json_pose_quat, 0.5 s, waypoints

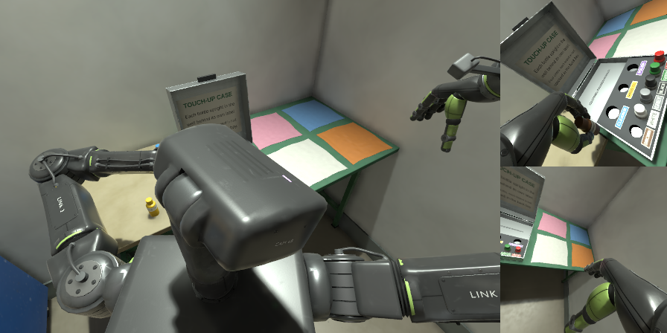R 315 -451 1197, 0 0 -100, 100 0 0, 96, tips 15 -12 123, 21 106 124, 4 106 125, -13 107 122, -28 104 102. L 395 98 938, 3 -2 -100, -100 3 -3, 18, tips 15 -27 124, 24 -62 125, 6 -59 125, -10 -43 56, -22 -42 51. Base. Camera -129 -58 1497, 73 1 -68, 1 -100 -1
{"right": {"position": [0.315, -0.451, 1.197], "rotation": [0.001, -0.707, -0.707, 0.000], "gripper": 0.096, "thumb": [0.015, -0.012, 0.123], "index": [0.021, 0.106, 0.124], "middle": [0.004, 0.106, 0.125], "ring": [-0.013, 0.107, 0.122], "little": [-0.028, 0.104, 0.102]}, "left": {"position": [0.395, 0.098, 0.938], "rotation": [0.004, -0.695, 0.718, -0.019], "gripper": 0.018, "thumb": [0.015, -0.027, 0.124], "index": [0.024, -0.062, 0.125], "middle": [0.006, -0.059, 0.125], "ring": [-0.010, -0.043, 0.056], "little": [-0.022, -0.042, 0.051]}, "base": [0.000, 0.000, 0.000]}

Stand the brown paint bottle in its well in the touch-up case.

{"left": {"position": [0.365, 0.028, 0.924], "rotation": [-0.002, -0.675, 0.738, -0.023], "gripper": 0.003, "thumb": [0.017, -0.036, 0.122], "index": [0.023, -0.056, 0.123], "middle": [0.006, -0.056, 0.124], "little": [-0.021, -0.041, 0.051]}}
